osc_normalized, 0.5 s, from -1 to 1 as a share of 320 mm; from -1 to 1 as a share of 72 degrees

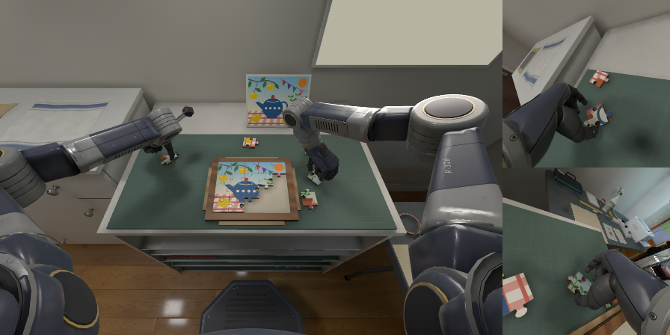R 494 -234 40, -2 -2 -100, -61 -80 3, 32, tips 15 14 125, 15 79 125, 6 43 74, -10 40 66, -21 39 59. L 579 312 49, 1 2 -100, -57 -82 -2, 32, tips 15 -14 124, 15 -79 125, 6 -43 74, -10 -40 66, -21 -40 59. Base. Head 0 54. Camera 108 1 606, 59 0 -81, 0 -100 0

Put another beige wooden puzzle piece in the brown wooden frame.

[0.001, -0.003, -0.044, 0.000, 0.000, 0.000, 0.34, 0.000, 0.000, 0.000, 0.000, 0.000, 0.000, 0.000, 0.000, 0.000, 0.000, 0.000, 0.000, 0.000, 0.000, 0.000, 0.000, 0.000, 0.000, 0.000, 0.000, 0.000, 0.33, 0.000, 0.000, 0.000, 0.000, 0.000, 0.000, 0.000, 0.000, 0.000, 0.000, 0.000, 0.000, 0.000, 0.000, 0.000, 0.000, 0.000, 0.000, 0.000, 0.000]
